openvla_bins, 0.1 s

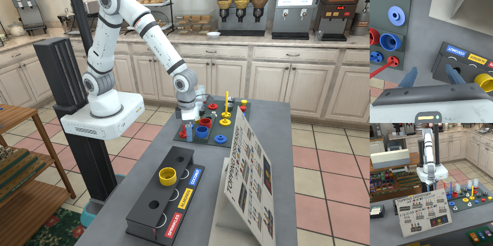R 15 38 936, 5 84 54, 8 54 -84, 74. Base. Camera 690, -6 -84 -54

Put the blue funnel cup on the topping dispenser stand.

135 119 142 128 124 125 173 128 128 128
